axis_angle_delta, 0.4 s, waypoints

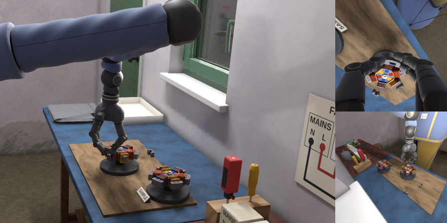R 550 51 120, -2 4 -100, -72 70 4, 26, tips 0 -25 176, 15 14 174, -15 32 179. Base. Camera 142 -1367 690, 40 88 -27, 92 -39 8

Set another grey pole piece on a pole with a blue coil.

position: 0.6 0.3 -0.2; rotation: 0.93 0.36 0.00 0.6; gripper: 1.0; thumb: 0.0 1.2 -0.4; index: 0.0 0.0 0.0; middle: 0.0 -2.2 -0.6
base: 0.0 0.0 0.0
